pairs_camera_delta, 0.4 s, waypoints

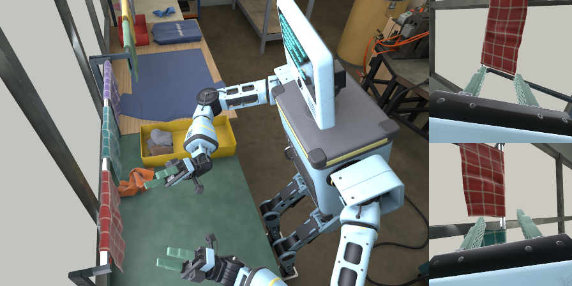R -182 112 866, -62 15 -77, 62 -49 -61, 61. L -130 310 778, -85 -36 -39, -53 66 54, 54. Base. Camera 1086, 2 -66 -75

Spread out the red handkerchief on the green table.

R: position x=-20 y=+31 z=+7 rotation rx=-8.1 ry=+3.8 rz=+0.2 grip=-4 | L: position x=-22 y=+5 z=-3 rotation rx=+0.0 ry=-0.4 rz=+0.3 | base forward=+0 left=+0 turn_left=+0.0
